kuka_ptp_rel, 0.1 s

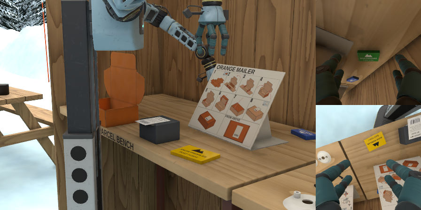R joints 123 73 -109 135 105 -93 -47, 340 -241 1212, 0 0 -100, -29 96 0, 70, tips 19 -43 129, 19 43 129, -19 43 129, -19 -43 129. L joints 85 74 -119 103 77 -30 -86, 481 327 971, 39 -23 -89, 51 86 0, 108, tips 19 62 131, 19 -62 131, -19 -62 131, -19 62 131. Torso joints 872. Base. Camera 174 -1420 1289, 0 98 -20, 100 0 0

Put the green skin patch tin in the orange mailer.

R: PTP_REL {A1 0.04, A2 0.06, A3 0.02, A4 0.11, A5 0.02, A6 -0.03, A7 0.06}
R: GRIP(69.3)
L: PTP_REL {A1 -1.70, A2 -4.04, A3 0.48, A4 -4.22, A5 1.32, A6 1.20, A7 -0.14}
L: GRIP(107.7)
